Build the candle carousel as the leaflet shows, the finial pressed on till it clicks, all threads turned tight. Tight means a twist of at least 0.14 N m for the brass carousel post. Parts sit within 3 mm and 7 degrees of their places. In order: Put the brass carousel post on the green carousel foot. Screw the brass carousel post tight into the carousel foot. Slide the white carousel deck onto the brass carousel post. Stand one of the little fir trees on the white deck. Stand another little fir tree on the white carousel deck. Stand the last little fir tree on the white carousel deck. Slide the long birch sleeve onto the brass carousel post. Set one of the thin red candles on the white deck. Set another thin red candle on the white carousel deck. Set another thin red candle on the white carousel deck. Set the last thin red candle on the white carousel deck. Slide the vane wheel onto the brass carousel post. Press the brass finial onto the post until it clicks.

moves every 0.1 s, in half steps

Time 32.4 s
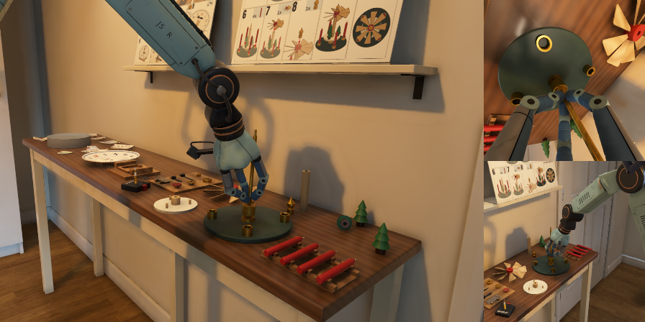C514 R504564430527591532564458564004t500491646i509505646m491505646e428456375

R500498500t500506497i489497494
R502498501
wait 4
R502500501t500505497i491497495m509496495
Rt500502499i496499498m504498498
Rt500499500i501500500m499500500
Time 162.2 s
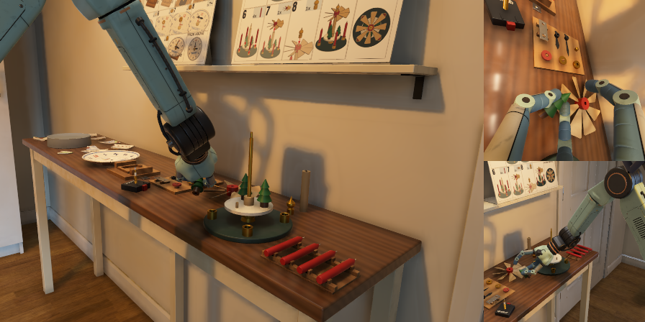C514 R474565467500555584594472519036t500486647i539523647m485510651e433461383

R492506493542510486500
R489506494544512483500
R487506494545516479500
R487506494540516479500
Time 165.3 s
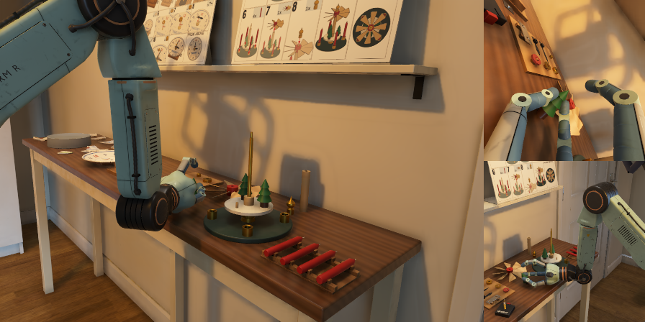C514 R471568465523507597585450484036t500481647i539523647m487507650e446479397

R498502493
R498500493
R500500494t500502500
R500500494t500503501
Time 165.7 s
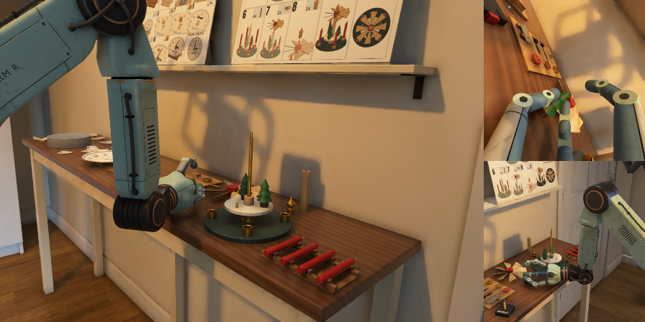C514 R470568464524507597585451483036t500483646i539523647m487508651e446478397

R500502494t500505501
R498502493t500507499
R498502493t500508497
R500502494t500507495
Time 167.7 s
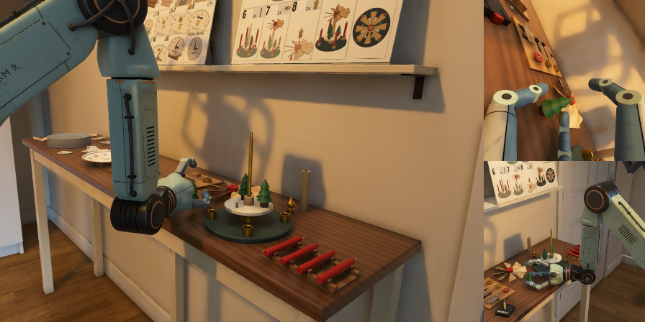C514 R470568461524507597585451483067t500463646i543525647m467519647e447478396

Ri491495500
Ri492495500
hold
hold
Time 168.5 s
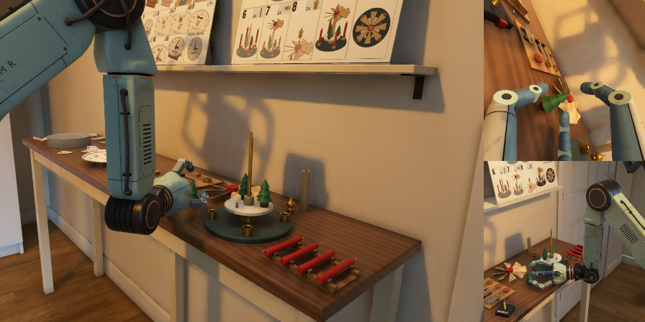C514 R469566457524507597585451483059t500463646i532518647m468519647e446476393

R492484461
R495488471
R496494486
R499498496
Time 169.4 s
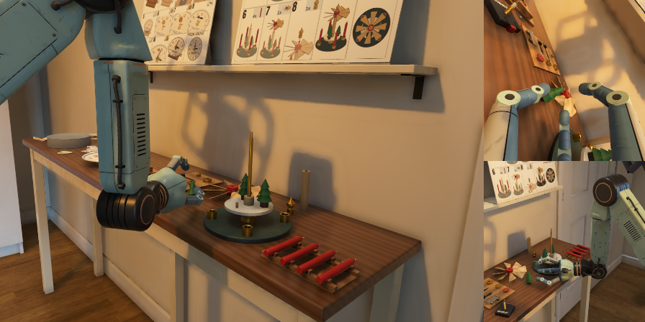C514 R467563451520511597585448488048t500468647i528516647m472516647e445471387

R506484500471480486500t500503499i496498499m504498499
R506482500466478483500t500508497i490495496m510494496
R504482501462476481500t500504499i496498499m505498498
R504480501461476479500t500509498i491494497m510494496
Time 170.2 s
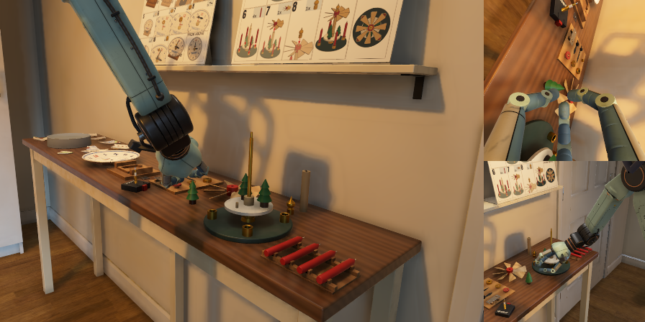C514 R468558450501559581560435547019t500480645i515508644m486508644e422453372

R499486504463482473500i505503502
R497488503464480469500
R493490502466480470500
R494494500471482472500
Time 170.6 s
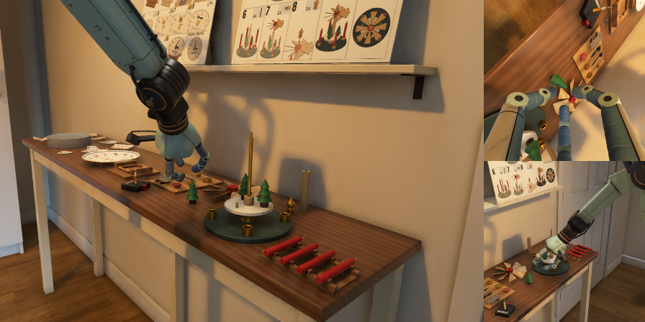C514 R468556450505578563537440571029t500477647i519511646m481511646e415450369

R497498501476484475500
R501508509483488482500
R504516514490492486500
R504522514
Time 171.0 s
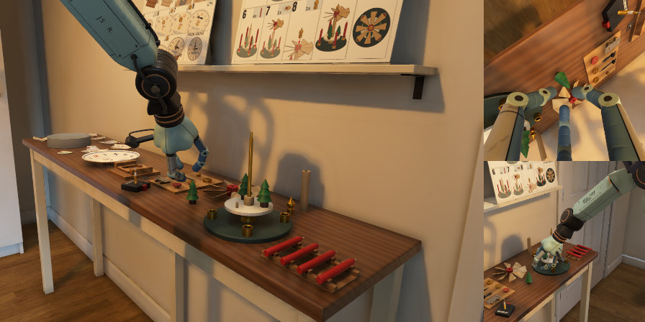C514 R468557452513584553522445581029t500477647i519511646m481511646e414450370

R503520511
R501514509
R501508504500500500500
hold
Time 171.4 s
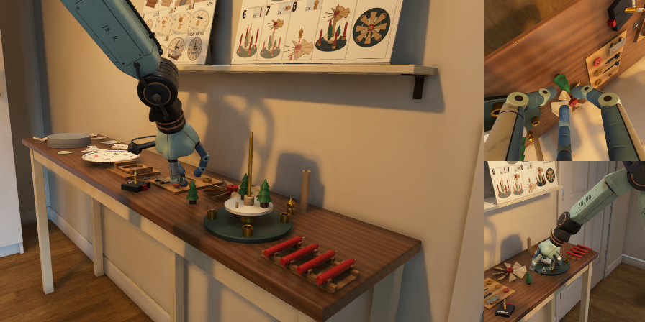C514 R469560454513584553521446581029t500477647i519511646m481511646e416451373

hold
hold
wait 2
R502514507
R505528512501500498500
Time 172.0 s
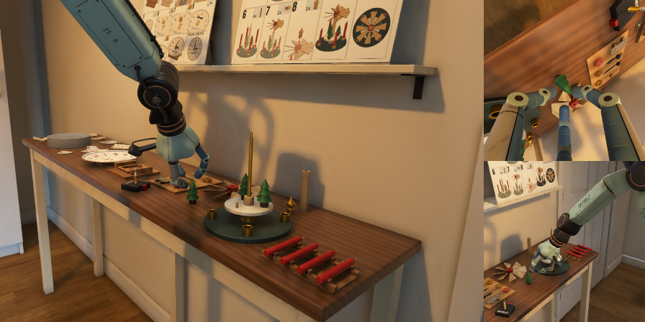C514 R469562454513584553521445581029t500477647i519511646m481511646e417452374

R505538518
R505542523
R504536520
R504526514
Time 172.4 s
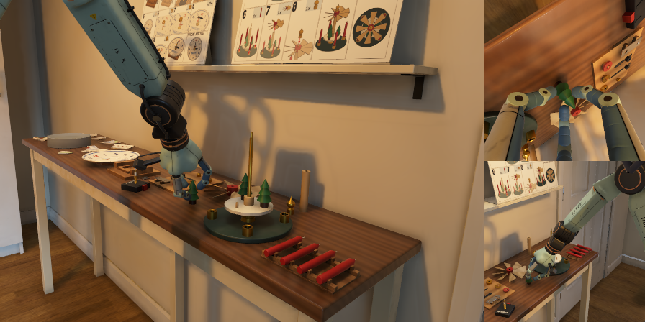C514 R470570459513584553521445581029t500477647i519511646m481511646e422455380

hold
R499502502
hold
R500500500
Rt500505500i496498500m503498500
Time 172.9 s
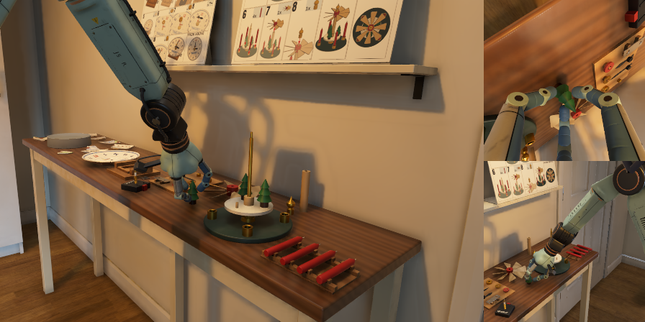C514 R470571459514584553521445581029t500478647i519511646m481511646e423456381

hold
Rt500505500i496498500m504498500
Rt500505500i496498500m504498500
Rt500505500i496498500m504498500
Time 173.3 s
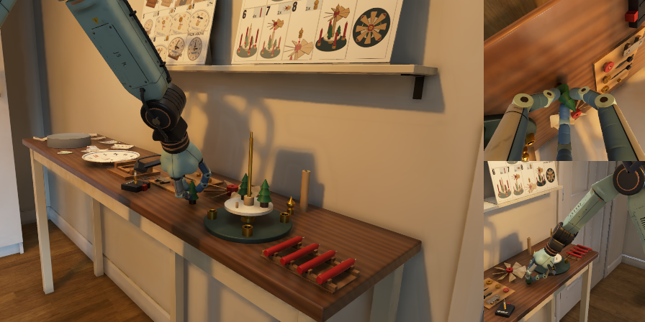C514 R470571459514584553520445581018t500484647i515509647m484509647e423456381

Rt500505500i499500500m499500500
Rt500502499i497498499m502499499
Rt500504497i493495496m507496496
Rt500506496i489493494m512493494
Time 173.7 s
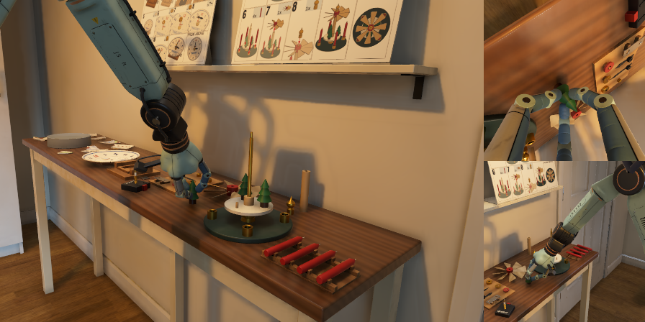C514 R470571459514584553520445581015t500486646i514508647m485508646e423456381

Rt500504498i492496496m508496497
Rm507497497
hold
hold
R500486500
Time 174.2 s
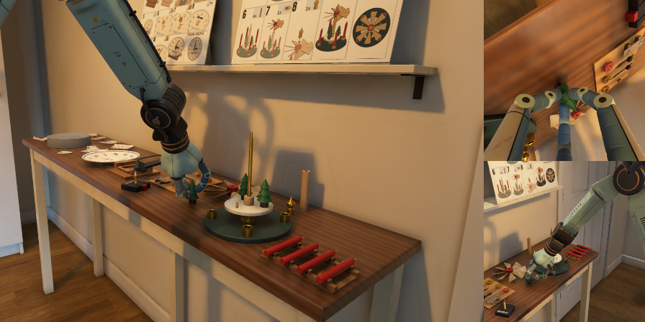C514 R470571459514584553520445581015t500486646i514508646m485508646e423456381

R503470499i492497496m508497497
R508460488500502500500t500505498
R516458471500506500500i491497496
R526464447499512502500m508497496
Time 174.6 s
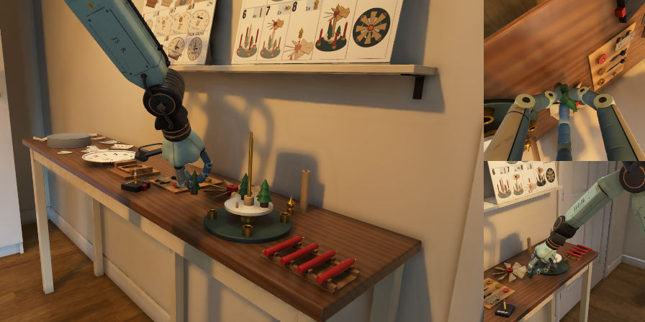C514 R472563456515584553522445581015t500487646i514508646m485508646e419453376

R534470427499516502500m509496496
R535472417499518502500
R533474412500520500500t500506497i490496495m510496495
R539474418500520500500
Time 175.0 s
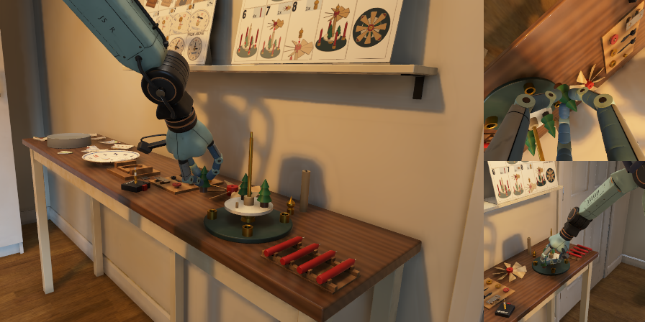C514 R479557439521584551533445577014t500487646i514508646m485508646e414449367

R549472428500520500500
R560474444503520499500
R566478458505518497500
R558492471503514499500
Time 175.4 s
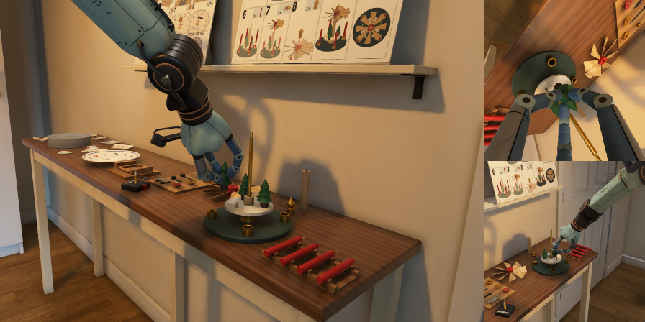C514 R492551426528582549544443570014t500487646i514508646m486508646e412448365

R542504480503510499500
R523514488501506498500
R508520496
R503516499
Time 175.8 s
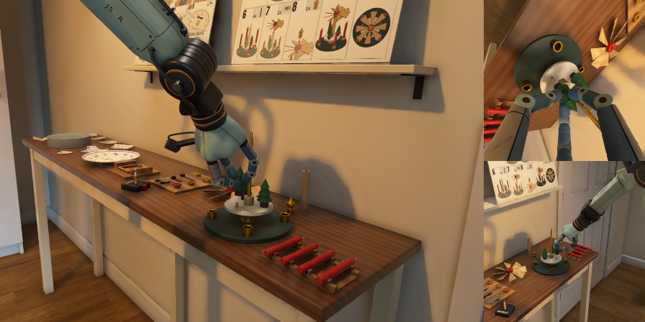C514 R498553423531582549546442567014t500487646i514508646m486508646e416449366

R500508500
hold
hold
R500502500
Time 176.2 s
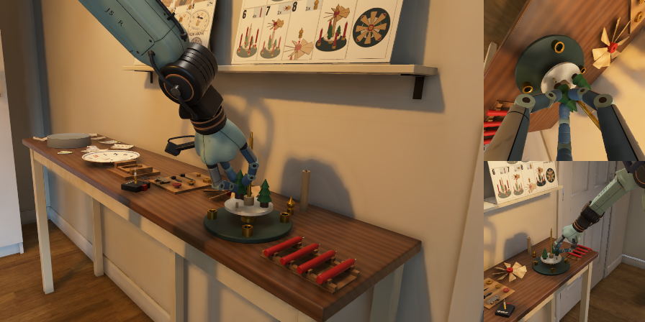C514 R498554423531582549546442567014t500487646i514508646m486508646e416450367

hold
R500500500
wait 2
Rt500505498i489497495m510496495
hold
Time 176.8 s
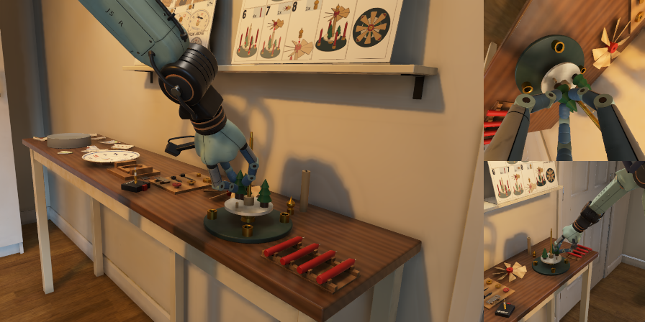C514 R498555423531582549546442567014t500487646i514508646m486508646e416450367

R498502499503500499500
R496506499
R496506499501500498500
R497506501501500496500
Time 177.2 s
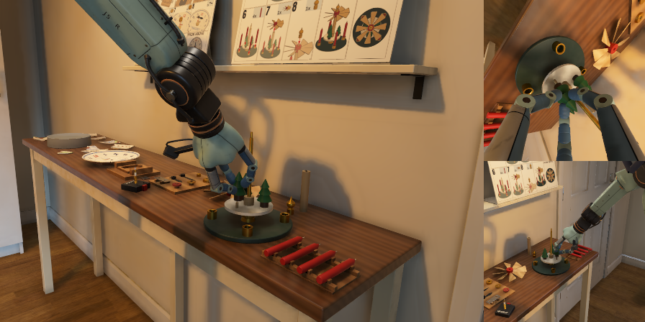C514 R498556423532581550546441567014t500487646i514508646m486508646e416450367

R497506501503502497500
R496506499
R496508499
R500510500
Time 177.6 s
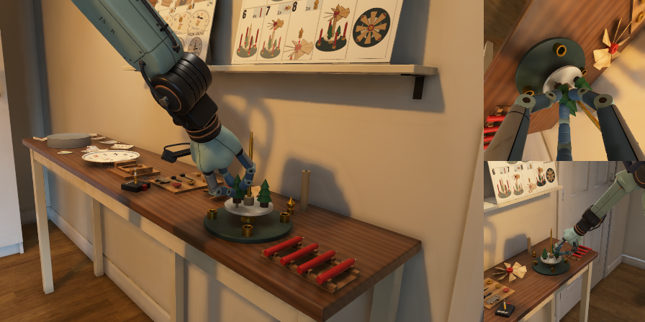C514 R497557423534580550545440565014t500487646i514508646m486508646e416450367

R500510500
R500510500
R500510500i489496495m511497495
R500510500
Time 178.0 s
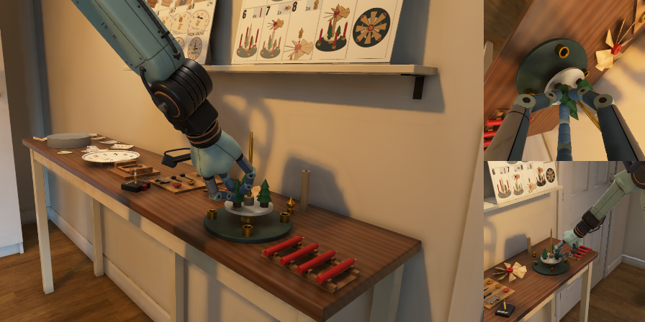C514 R497559423534580550545440565014t500487646i514508646m486509646e418450367

hold
hold
hold
Rt500502499i494498498m506498498
Rt500499500i499500500m501500500
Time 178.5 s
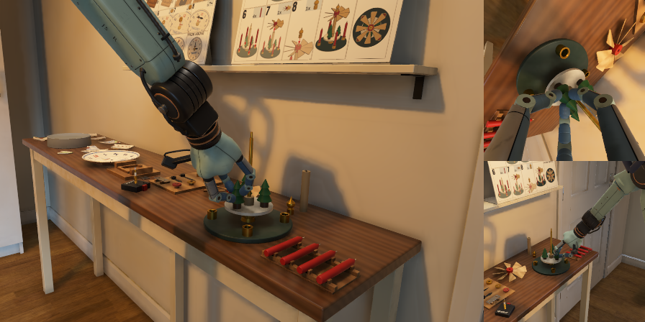C514 R497560423534580550545440565015t500487646i514508647m485509646e418450368

Rt500498500i502501500m498501500
Rt500496500i503502500m497502500
Rt500492500i506503499m494503499
Rm495503500
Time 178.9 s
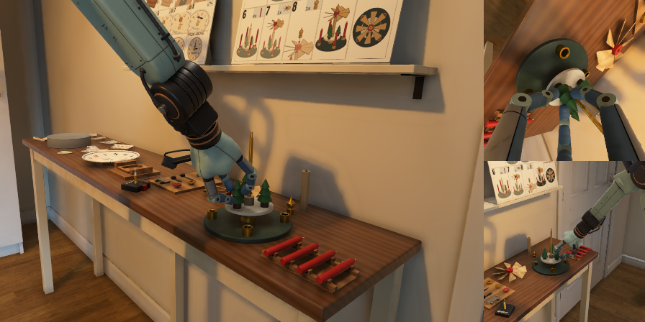C514 R497560423534580550545440565026t500481646i518511646m481511646e418450368

Rt500495500i503501500m498501500
hold
hold
hold
R496484494
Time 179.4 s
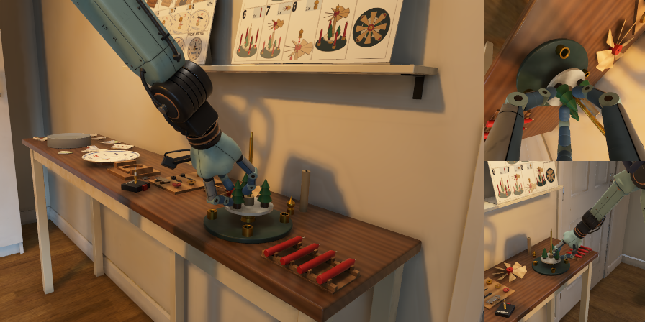C514 R497560423533580550546440565030t500477646i520511647m480512646e418450368

R494464487503500499500
R496440480
R501420477503504499500
R516406478504508499500
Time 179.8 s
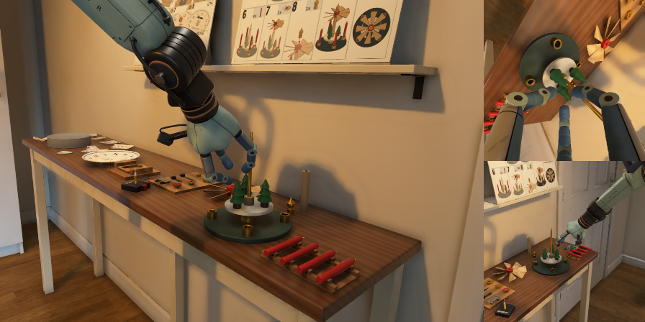C514 R497545418535578551546438563030t500477646i520511647m480512646e409447363

R531404483504512499500
R544420495500512500500
R555442512497512501500
R567472534496510505500
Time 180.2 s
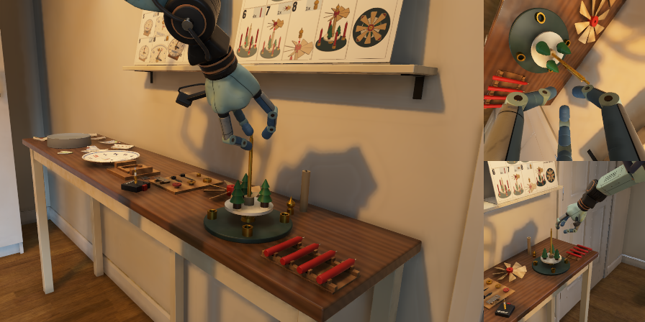C514 R507529419539579548552438559030t500477646i520511647m480512646e406447362

R574498551494508506500
R571522565494508504500
R566536574495506503500
R559548578495504503500
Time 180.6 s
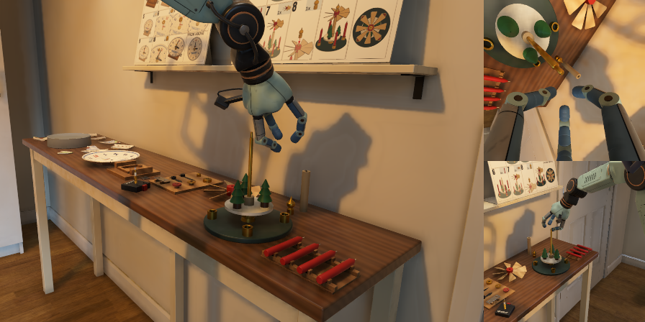C514 R523535433538583542557444560030t500477646i520511647m480512646e424453370

R550556577495502503500
R542558571
R535556562498502499500
R522544541
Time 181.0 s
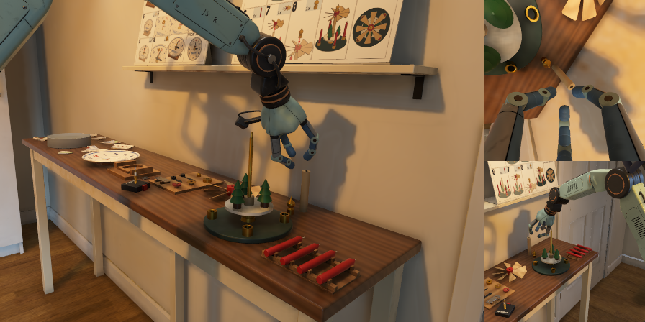C514 R532547447537584538559447560030t500477646i520511647m480512646e438463380

R513530523
R506516508
R501510503
hold
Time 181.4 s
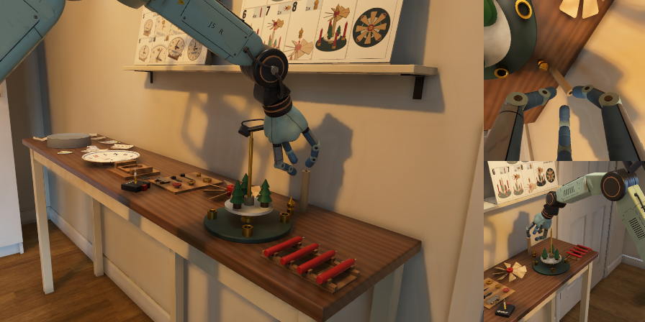C514 R533550449538584539559446560030t500477646i520511647m480512646e441466383

hold
hold
R502500501
hold
R500500500
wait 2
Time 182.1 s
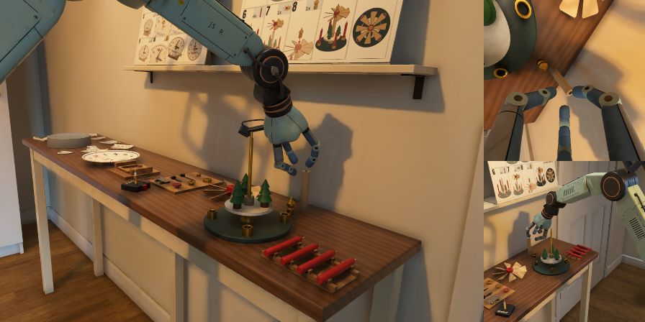C514 R533550449538584539559446560030t500477646i520511647m480512646e441466383

R506512506
R513526511
R520536517500498500500
R521540519
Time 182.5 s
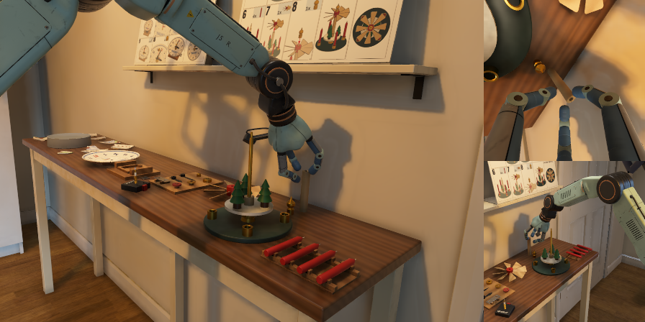C514 R536556452537584539558446561030t500477646i520511647m480512646e444469385

R516534516
R510524509
R504510506
R501504503
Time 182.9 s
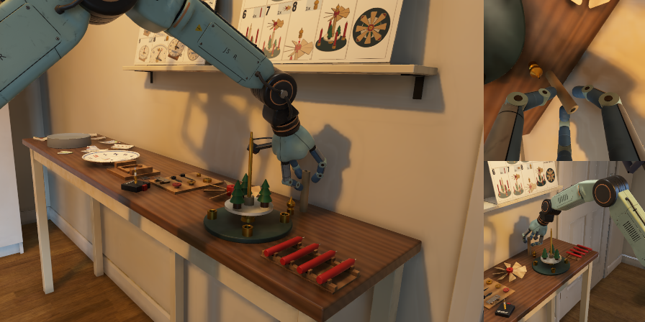C514 R538560454537584539558446561030t500477646i520511647m480512646e447473387

hold
hold
Rt500504500i496498500m504498500
hold
Rt500504500i496498500m504498500
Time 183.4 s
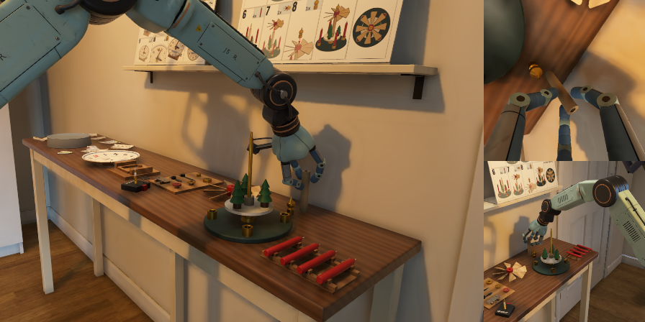C514 R538560454538584539558446561023t500481646i517510647m483510646e447473387

Rt500504500i495498500m504497500
Rt500504500i496498500
Rt500504500i495497500m504497500
Rt500501500i497498499m502499499
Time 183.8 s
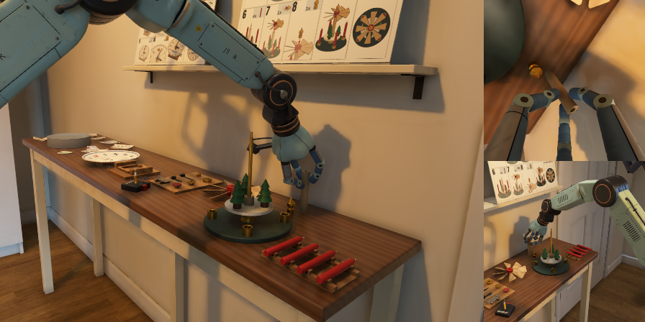C514 R538560454538584539558446561017t500484647i514508648m485509647e447473387

Rt500503498i493496496m507496496
Rt500506497i490494494m511494494
Rt500507497i491495495m510495495
Rt500504498i494498497m506497497
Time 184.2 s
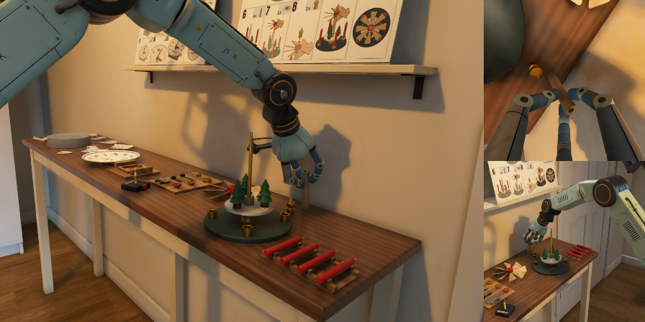C514 R538560454537584539558446561015t500485646i513507646m486508646e447473387

hold
hold
R500484500m507497497
R497466497
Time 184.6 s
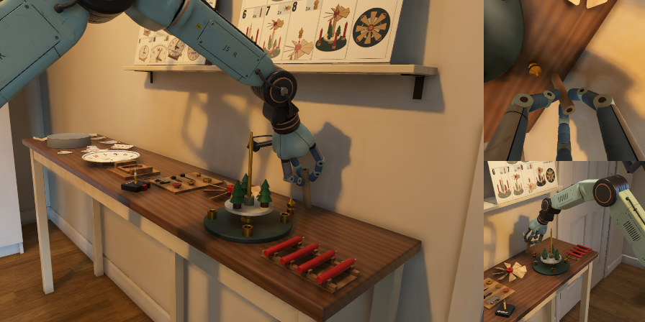C514 R538558454538584539558446561015t500485645i513507646m486507646e447473387

R487448487497500503500
R474436477493498508500
R459430465492498512500
R449430456489498515500i493498497m508497497
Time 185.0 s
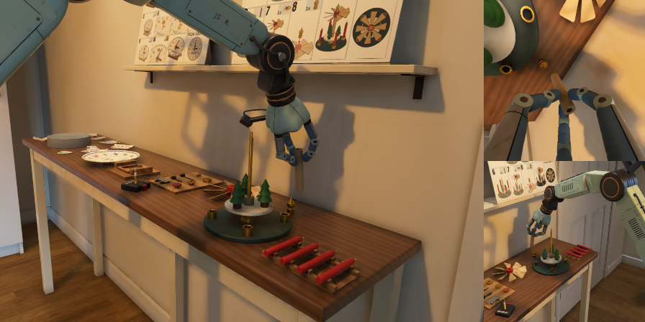C514 R531544448532588535561453564015t500485645i513507646m486507646e441466383

R446430453486500517500t500504498i492497496m509497496
R447428455487500515500t500505498i491496496m510496495
R450422465487500513500
R454414474488500511500i491497496
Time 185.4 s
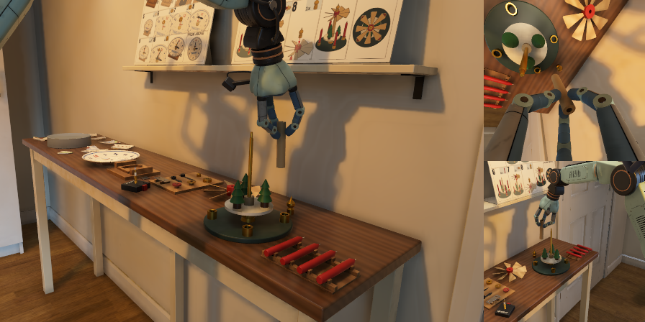C514 R519528439523594527565465567014t500485645i513507646m486507646e433459378

R456412481491500508500
R455412483492500506500
R456420481492500504500
R459434478494500504500
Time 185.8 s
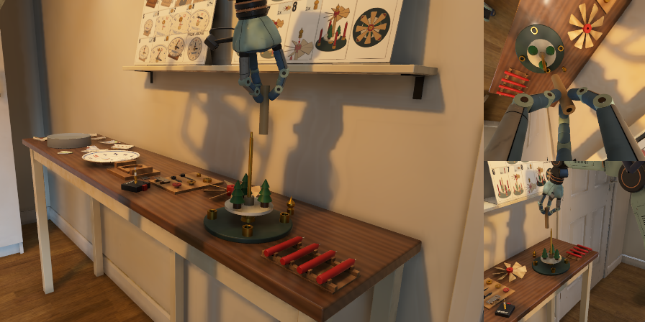C514 R509510434520596522566471569014t500486645i513507646m486507646e426455374

R464456480494500504500
R471478484495502503500
R484500491
R493514496499500502500
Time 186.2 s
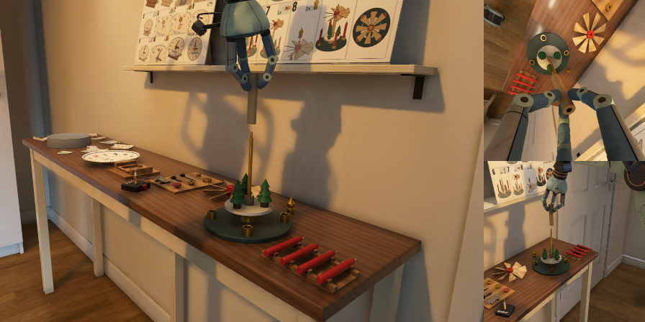C514 R504506431518596519567474569014t500486645i513507646m486507646e421452372

R498514499
R500508500
hold
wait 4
R500502500m511497495
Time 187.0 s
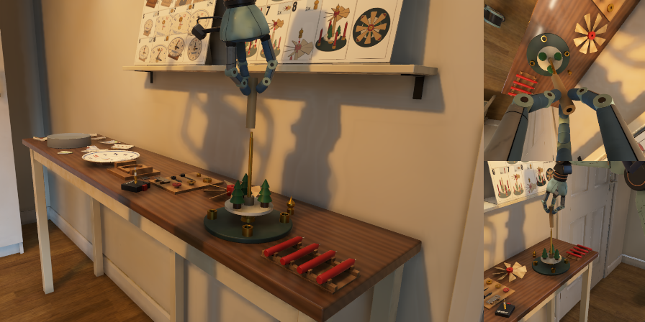C514 R504508431518597519567474569014t500486645i513507646m486507646e421452371

R501504498504500499500
R503506497507500498500
R504506495508500496500
R501508496505500497500
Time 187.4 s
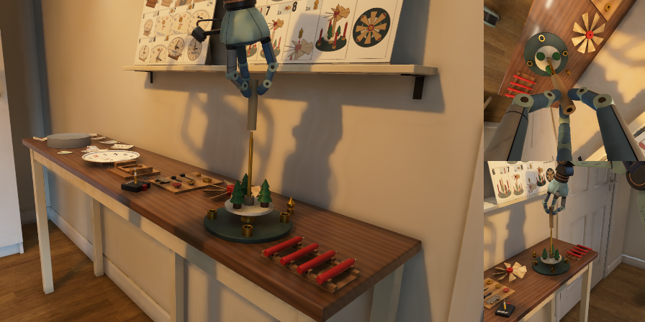C514 R505509430519595523567470568014t500486645i513507646m486508646e420451370

R501508498
R500508500
R500508500
R500508500
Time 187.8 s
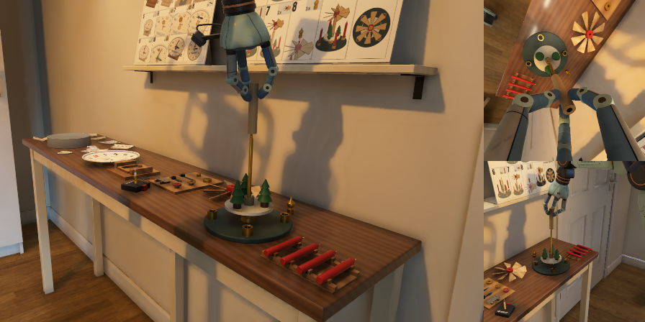C514 R505511430520595524567469568014t500486645i513507646m486508646e419451370

R500510500
R500510500
R500508500t500504498i490498495m510496495
R500508500
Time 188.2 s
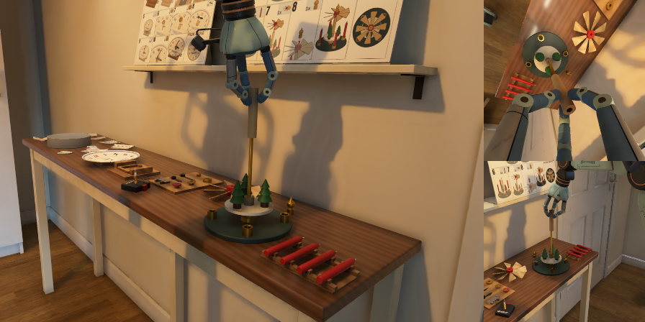C514 R505513430520595524567469568014t500486645i513507646m486508646e419451370

R500508500
R500506500
R500504500
hold
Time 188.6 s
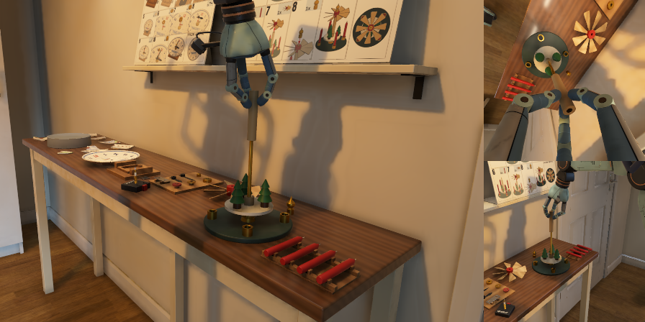C514 R505514430520595524567469568014t500486645i513508646m486508646e419451370

hold
hold
R500516500
R500534500
